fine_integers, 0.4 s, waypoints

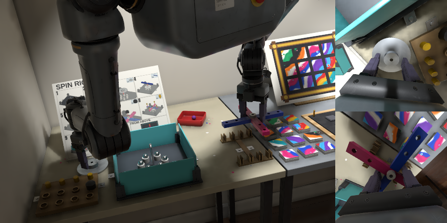R 127 -301 116, 0 0 -100, -95 -33 0, 57. L 455 182 22, 0 0 -100, -42 91 0, 60. Base. Camera -540 500 645, 75 -51 -42, -60 -79 -11
12672,-30052,11594,25575,-18238,-12,5745,45509,18173,2152,6732,-30678,-69,5980,0,0,0

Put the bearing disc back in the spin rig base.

12669,-30061,11636,25574,-18239,-15,4800,45483,18188,1210,6747,-30692,-47,5980,0,0,0
